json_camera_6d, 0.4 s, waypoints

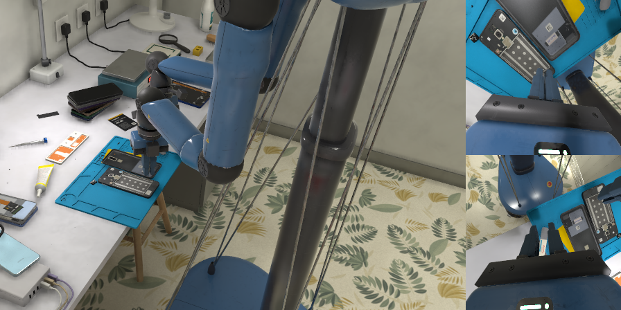R -200 -55 1605, 10 98 19, -49 22 -85, 22. L -238 40 1476, -13 80 59, 93 -11 35, 6. Base. Camera 989, 13 -80 -59
{"right": {"position": [-0.200, -0.055, 1.605], "rotation": [0.868, 0.006, -0.496, -0.485, 0.221, -0.846], "gripper": 0.022}, "left": {"position": [-0.238, 0.040, 1.476], "rotation": [-0.346, -0.595, 0.725, 0.930, -0.113, 0.351], "gripper": 0.006}, "base": [0.000, 0.000, 0.000]}

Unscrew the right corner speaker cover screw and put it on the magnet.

{"right": {"position": [-0.200, -0.055, 1.605], "rotation": [0.868, 0.006, -0.497, -0.485, 0.221, -0.846], "gripper": 0.022}, "left": {"position": [-0.322, 0.038, 1.460], "rotation": [-0.483, -0.570, 0.665, 0.866, -0.197, 0.460], "gripper": 0.000}, "base": [0.000, 0.000, 0.000]}
